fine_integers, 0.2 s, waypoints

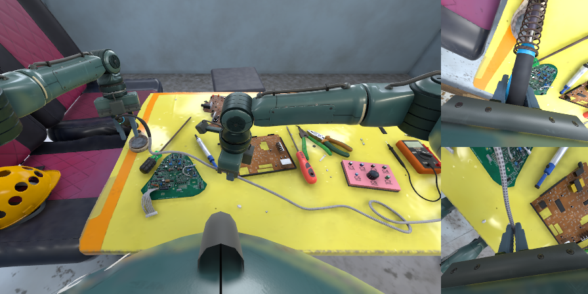R 412 -28 715, 1 2 -100, 96 -27 0, 6. L 554 285 726, -33 -10 -94, 34 -94 -2, 27. Base. Head 0 48. Camera 108 0 1161, 67 0 -74, 0 -100 0
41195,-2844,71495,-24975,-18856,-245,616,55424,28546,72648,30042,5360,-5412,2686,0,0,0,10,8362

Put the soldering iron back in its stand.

41593,-2843,68896,-24961,-18895,-266,27,55445,28553,72691,30028,5354,-5409,2339,-4,2,1,4,8361
